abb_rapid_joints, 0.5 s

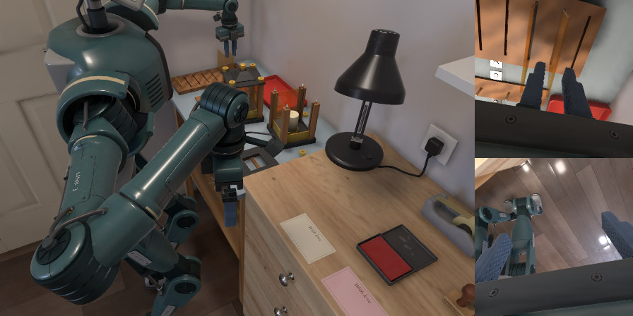R joints 111 92 -86 135 -73 108 -134, 269 -349 1075, 0 -1 -100, 0 -100 1, 110. L joints 68 83 -80 66 92 -76 93, 386 641 893, 2 1 -100, 94 34 2, 22. Torso joints 408. Base. Camera 231 -821 1597, 9 74 -67, 99 -13 0
T_ROB_R: MoveAbsJ [110.7,91.8,-86.2,135.3,-72.6,107.8,-134.0], vmax, fine, tool0;
T_ROB_R: g_MoveTo 110.0;
T_ROB_L: MoveAbsJ [67.9,82.6,-80.3,66.1,92.2,-76.3,92.6], vmax, fine, tool0;
T_ROB_L: g_MoveTo 22.1;
Set_torso [408.2];
Set_base [0.0,0.0,0.0];

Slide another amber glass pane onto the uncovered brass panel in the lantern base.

T_ROB_L: MoveAbsJ [73.6,82.4,-88.0,65.8,93.8,-74.8,92.4], vmax, fine, tool0;
T_ROB_L: g_MoveTo 0.1;
Set_base [0.0,-0.2,0.0];
